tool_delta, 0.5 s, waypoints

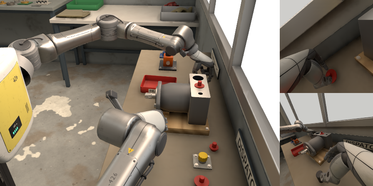R 6 476 587, -21 71 67, 95 0 30, 43, tips 14 21 134, 24 80 135, 6 81 135, -11 81 131. L 284 552 985, 0 100 0, -99 0 12, 12, tips 15 -31 134, 17 -71 135, 7 -47 80, -11 -43 71. Base. Camera 595, -1 53 85, 100 1 0

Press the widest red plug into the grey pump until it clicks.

R500500500t500499500i500501500m500500500r500500500 L500500510500500500490t501493500i500508500m500500500r500500500 B500500500
